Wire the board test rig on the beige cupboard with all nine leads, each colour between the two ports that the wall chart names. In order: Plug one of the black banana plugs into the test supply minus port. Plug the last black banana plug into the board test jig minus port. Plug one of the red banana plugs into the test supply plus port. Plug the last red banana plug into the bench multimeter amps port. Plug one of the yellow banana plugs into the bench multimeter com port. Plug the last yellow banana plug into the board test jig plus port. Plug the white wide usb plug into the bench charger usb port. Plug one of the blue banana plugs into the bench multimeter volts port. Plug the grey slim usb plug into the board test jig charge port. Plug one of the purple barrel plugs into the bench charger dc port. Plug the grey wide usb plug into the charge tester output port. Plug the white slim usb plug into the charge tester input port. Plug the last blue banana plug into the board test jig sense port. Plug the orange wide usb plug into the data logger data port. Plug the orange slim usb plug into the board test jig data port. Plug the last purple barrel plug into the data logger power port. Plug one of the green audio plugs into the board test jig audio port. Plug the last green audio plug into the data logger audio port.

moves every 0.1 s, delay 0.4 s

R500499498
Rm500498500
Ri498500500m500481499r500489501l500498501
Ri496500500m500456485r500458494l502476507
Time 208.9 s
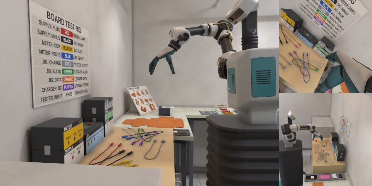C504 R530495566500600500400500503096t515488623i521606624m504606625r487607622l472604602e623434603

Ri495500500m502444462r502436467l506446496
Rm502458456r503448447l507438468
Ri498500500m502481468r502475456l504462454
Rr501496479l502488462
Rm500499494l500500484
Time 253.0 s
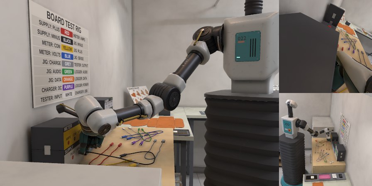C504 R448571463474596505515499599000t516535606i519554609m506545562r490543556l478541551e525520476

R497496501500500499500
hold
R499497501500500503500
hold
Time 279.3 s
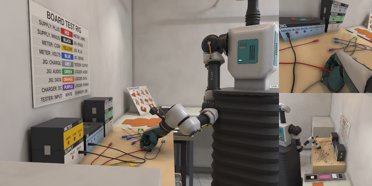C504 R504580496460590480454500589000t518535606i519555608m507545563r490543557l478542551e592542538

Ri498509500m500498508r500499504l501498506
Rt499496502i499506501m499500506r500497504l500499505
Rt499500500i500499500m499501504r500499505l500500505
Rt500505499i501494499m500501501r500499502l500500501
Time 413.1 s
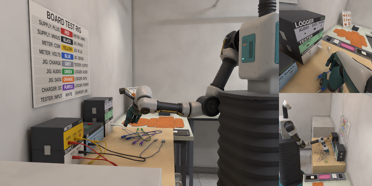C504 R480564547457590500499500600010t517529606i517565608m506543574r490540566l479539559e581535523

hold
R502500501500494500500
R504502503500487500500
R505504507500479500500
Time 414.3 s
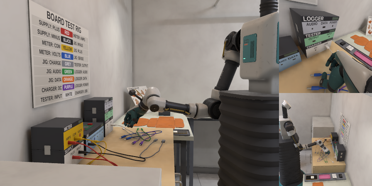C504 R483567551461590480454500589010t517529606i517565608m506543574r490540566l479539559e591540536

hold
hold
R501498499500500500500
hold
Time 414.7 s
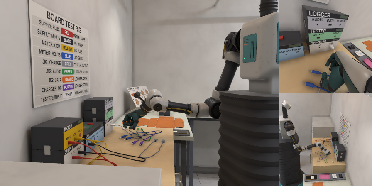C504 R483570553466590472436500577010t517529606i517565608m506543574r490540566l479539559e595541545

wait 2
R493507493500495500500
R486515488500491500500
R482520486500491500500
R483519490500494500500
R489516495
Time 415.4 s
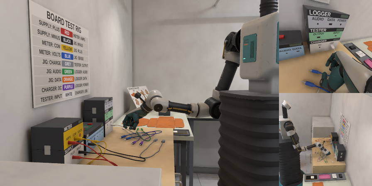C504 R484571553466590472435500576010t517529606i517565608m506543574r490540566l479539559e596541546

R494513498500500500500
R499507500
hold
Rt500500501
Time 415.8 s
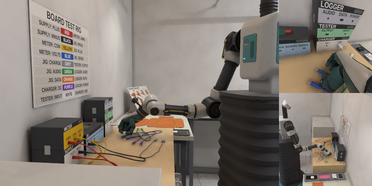C504 R478577549470590469428500570010t517529606i517565608m506543574r490540566l479539559e591540544

hold
hold
hold
hold
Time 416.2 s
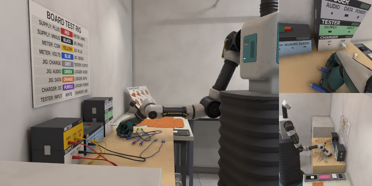C504 R476580549469590468428500569010t518529606i518565607m506543574r490540566l479539559e590539543

Rt500505500i501495500
hold
hold
Ri500495500
hold
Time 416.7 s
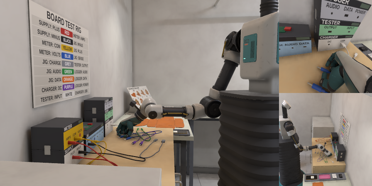C504 R476580549469590468428500569010t518529606i518565608m506543574r490540566l479539559e590539543

Rt499497501i500496501
Rt499498500i500500501
Rt500502499i501497499m500500499r500500499l500500499
Rt500507497i501495496m500500497r500500497l500500497
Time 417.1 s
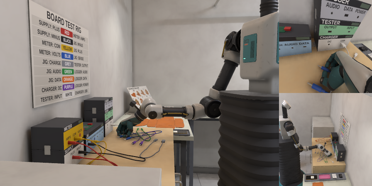C504 R476580549469590468428500569003t518534606i519560607m506543574r490540566l479539559e590539543

Rt500509496i501493495
Rt500507497m500500497r500500497
Rt500507497i501492497m500500497r500500497l501501498
Rt501507498m500500497l501501498
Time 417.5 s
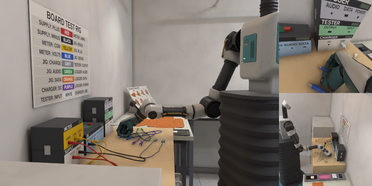C504 R476580549469590469428500569003t518533606i519557608m506543574r490540566l479539559e589539543

Rm500500497r500500497l501501498
Rm500500497r500500497l500500498
hold
R502498499m500500497r500501497l500500498
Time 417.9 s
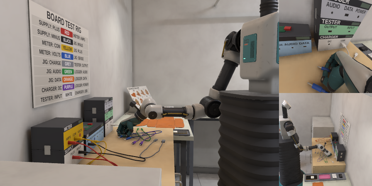C504 R476581549469590469428500569000t518536605i519556606m506543570r490540562l479539556e590539543

R502494499
R501490499
R500486499t501505498i501495497m500501498r499501499l500501499
R501483499t500502499i500497498
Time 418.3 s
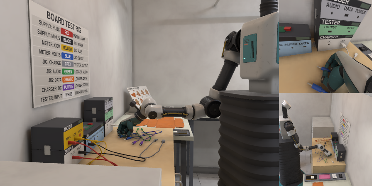C504 R476581549469590469428500569000t518535605i519556607m506543566r490540559l479540553e590539543

R502480499500501501500m500501499r499502499
R504475500500507500500
R507471502500515500500r500501500
R509467502500523500500
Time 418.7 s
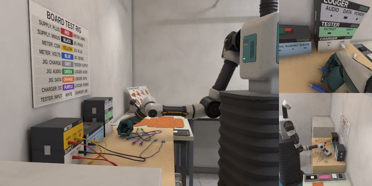C504 R476578549470590468428500570000t518535605i519556607m506543564r490541557l479540552e590539543

R510466502500528500500t501504499i501496498
R510466502500530501500t501505498i501495497
R509467502500531501500t501506497i501494497
R509468502500531503500t501507497i501493497m500501500
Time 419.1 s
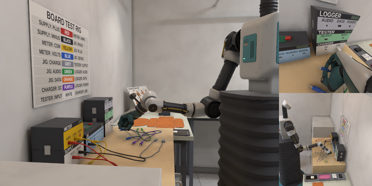C504 R477570549467590471434500575000t518535606i519556607m506544563r490543556l478541551e590539542

R509466502499531505500t501507496i501492496
R511461503499530508500t501508496l500501499
R513454504500527511500t501509496i502491495r500501499
R515447505501519514500
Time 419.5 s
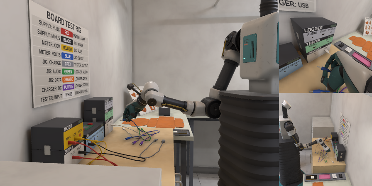C504 R481558551458589485466500594000t518535606i519556607m506544563r490543556l478541551e587539534

R517442505502511515500
R517439506502504514500
R517439506502501512500
R516440506502500512500
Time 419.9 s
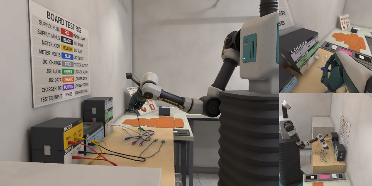C504 R484544553447585502504500600000t518535605i519555607m506545563r490543556l478542551e582536526

R516440506502500513500t501506498i500494497
R515439505502500513500t501504499i500496498
R514438504502500513500
R514440504501500511500r500499501l500499501
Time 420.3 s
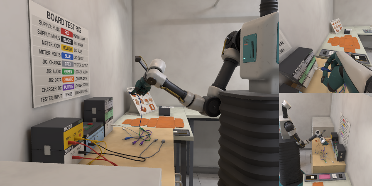C504 R489522556433574509513500599000t517535606i520555608m506545563r490544556l478542551e582535524

R514440504501500510500
R514439505501500508500
R514438505501500507500
R514438505502500508500
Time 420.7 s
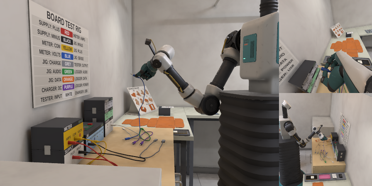C504 R494499558422561510513500599001t517535606i519555608m506545563r490544556l478542551e577533523

R514440504502501510500
R513444503502501510500
R512450503501500507500
R509461502501500504500
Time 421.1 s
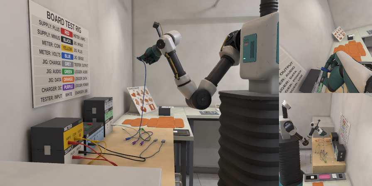C504 R499477561415552511513500599001t517535606i519555608m506545563r490542557l478541551e566525522

R507472502500500502500
R504485500
hold
hold
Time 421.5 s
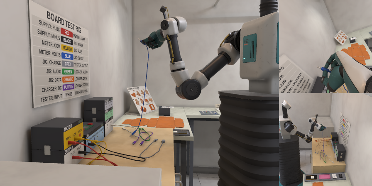C504 R503456562410542512513500599001t517535606i519555608m506545563r490542557l478541551e555513521

hold
hold
hold
R502498498
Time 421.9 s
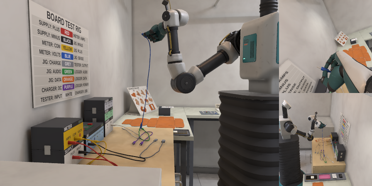C504 R504449563409541512513500599001t517535606i519555608m506545563r490542557l478541551e550508521

hold
Rt502505497i500497498m500499501l501500500
hold
hold
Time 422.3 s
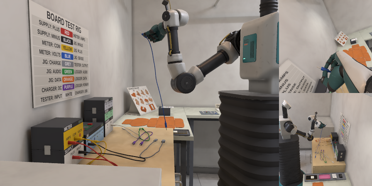C504 R504449563409541512513500599001t517535606i519555608m506545563r490542557l478541551e550508521

hold
hold
hold
hold
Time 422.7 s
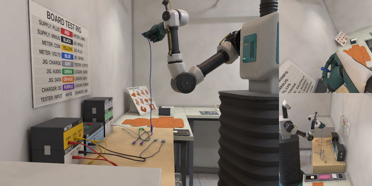C504 R505449563409541512513500599000t518535606i519556608m506545563r490542557l478541551e550508521

hold
hold
hold
hold
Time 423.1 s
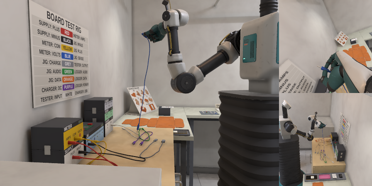C504 R504449563409541512513500599000t519535606i519556608m506544564r490542557l478541551e550508521

hold
hold
hold
hold
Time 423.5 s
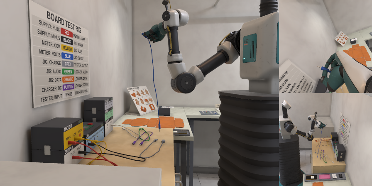C504 R504449563409541512513500599000t519535606i519556608m506544564r490543557l478541551e550508521

hold
hold
hold
hold
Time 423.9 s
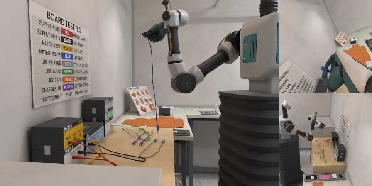C504 R504449563409541512513500599000t519535606i519556608m506544564r490542557l478541551e550508521

hold
Rt500504499i501495498
hold
hold
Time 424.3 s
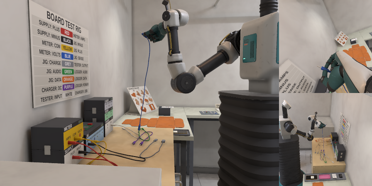C504 R504449563409541512513500599000t519535606i519556608m506544564r490543557l478541551e550508521

hold
hold
hold
hold
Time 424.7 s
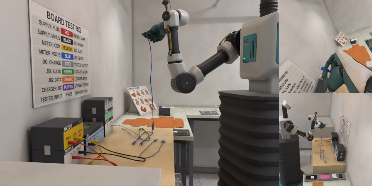C504 R504449563409541512513500599000t518535606i519556608m506544564r490543557l478541551e550508521

hold
hold
hold
hold
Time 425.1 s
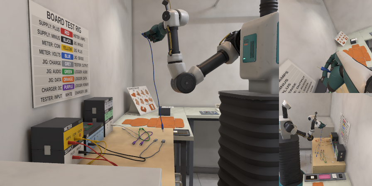C504 R504449563409541512513500599000t518535606i519556608m506544564r490543557l478541551e550508521

hold
hold
hold
hold
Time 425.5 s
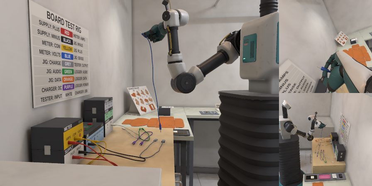C504 R504449563409541512513500599000t518535606i519556608m506544564r490543557l478541551e550508521

hold
hold
hold
hold
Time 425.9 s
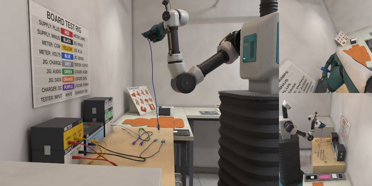C504 R504449563409541512513500599000t518535606i519556608m506544564r490543557l478541551e550508521

hold
hold
hold
hold
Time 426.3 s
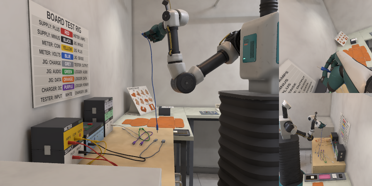C504 R504449563409541512513500599000t518535606i519556608m506544564r490543557l478541551e550508521

hold
hold
hold
hold
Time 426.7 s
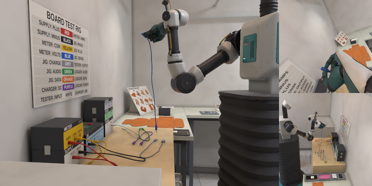C504 R504449563409541512513500599000t518535606i519556608m506544564r490543557l478541551e550508521

hold
hold
hold
hold
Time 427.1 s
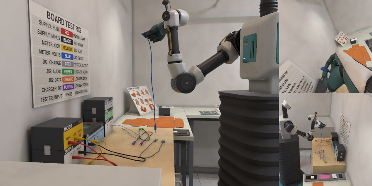C504 R504449563409541512513500599000t518535606i519556608m506544564r490543557l478541551e550508521

R497497486500498500500
R492495472500494500500
R487493458500485500500
R485492454501477500500t501505498
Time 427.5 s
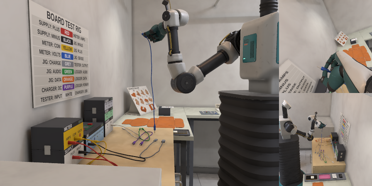C504 R504449563409541512513500599000t518535606i519556608m506544564r490543557l478541551e550508521

R484493454500471501500
R485494457500469501500
R486495457500468500500t501506498i501494497m500501499
R486496456500468500500t501507497i501493496r500501499
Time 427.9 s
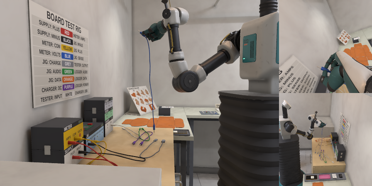C504 R501448555409541505505500600000t518535606i519556608m506544564r490543557l478541551e552506511

R486498452500468500500
R486500448500468500500t501508496i502492495
R486501445500468500500t501509495i502491495
R486503444500468500500
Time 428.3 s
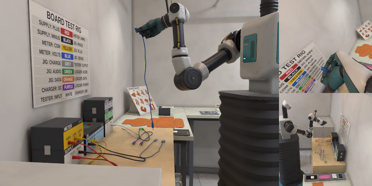C504 R495446537414541470467500595000t518535606i519556608m506545564r490542557l478541551e552503506

R487504447500468500500
R487508451500469500500
R489520459500472500500
R491534469500477500500
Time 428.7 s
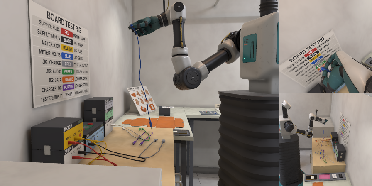C504 R490446517432541439433500574000t518535606i519555608m506545563r490543556l478541551e552503506

R496547490500486500500
R501553510499493500500
R505555525
R506554530t501508496i501492495l500501499
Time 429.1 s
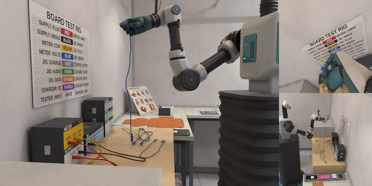C504 R486450498461541418409500542000t518536606i519555608m506545563r490543556l478541551e552506511

R507553531t501505498i500495497
R508552530t501504499i500495498
R509552531l500500501
R510551532t501504498m500500501
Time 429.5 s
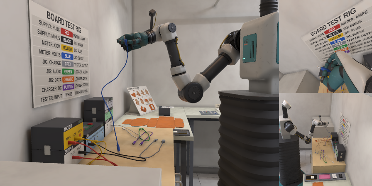C504 R485469498472541413405500530000t518536606i519555608m506545563r490543556l478541551e561521525

R510550533501500500500r500500501
R511549533502500500500
R510549532506500498500
R510548532510500497500
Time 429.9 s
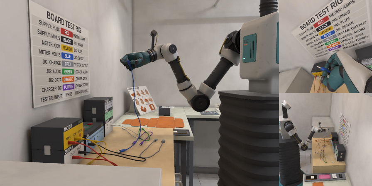C504 R487489510472541413405500530000t518535607i519556608m506545563r490543556l478542551e577532550

R509547531513500496500
R509547531514500495500
R508544529513500495500
R507539526511500496500
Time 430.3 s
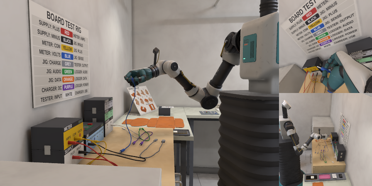C504 R491508523473543414405500530001t518535606i519555608m506545564r490543557l478542552e595531575

R506530519508500498500
R504521513
R502510506
hold
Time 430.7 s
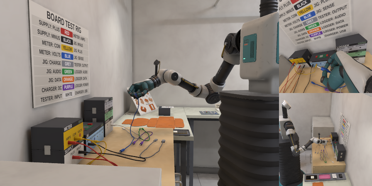C504 R495527536476559423405500530001t518535606i519555608m506545564r490543557l478542552e604525587

hold
hold
hold
hold
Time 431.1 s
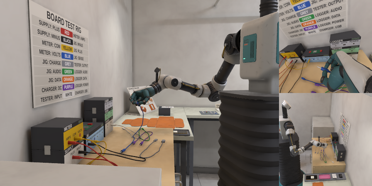C504 R496536542477564427405500530001t518535606i519555608m506545564r490543557l478542552e608523590

R499499499
hold
hold
R500498498
hold
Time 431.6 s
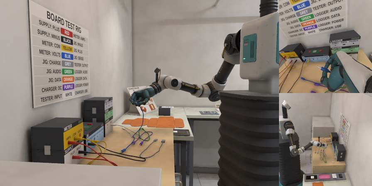C504 R496537542477564427405500530001t518535606i519555608m506545564r490543557l478542552e608523590

hold
B501500503
B503500514
B507500529
B511500544
B515500556
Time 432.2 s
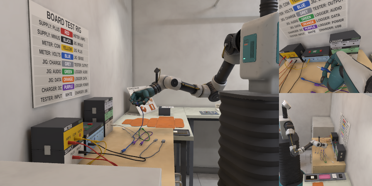C504 R496537542477564427405500530001t518535606i519555608m506545564r490543557l478542552e608523590

B517500566
B519500573
B520501576
B519501575
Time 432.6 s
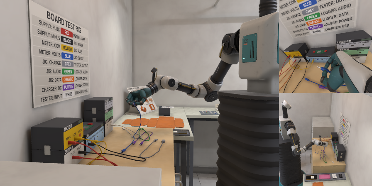C504 R491536532482564425403499523001t518535606i519555608m506545564r490543557l478542552e598523588

B518501570
B516500564
B513500552
B509500538
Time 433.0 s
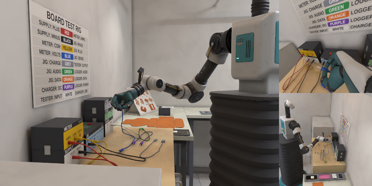C504 R477537502498564423400500503001t518535606i519555608m506545564r490543557l478542552e572523578

B506500523
hold
hold
hold
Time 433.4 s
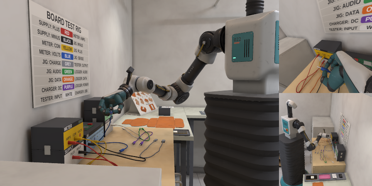C504 R471537472512564424401500485001t518535606i519555608m506545564r490543557l478542552e551523565

hold
hold
hold
R498502498503507500500
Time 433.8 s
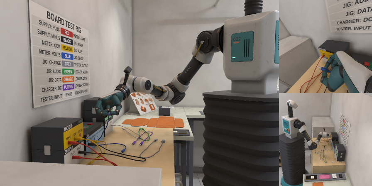C504 R471537466515564425402500481001t518535606i519555608m506545564r490543557l478542552e546523562

R497506498505514501500t499505498
R496509497508522501500i501495497
R495511496509526500500t500506497i501494496
R494511496510529499500t501507497i501493496m500500499r499500499
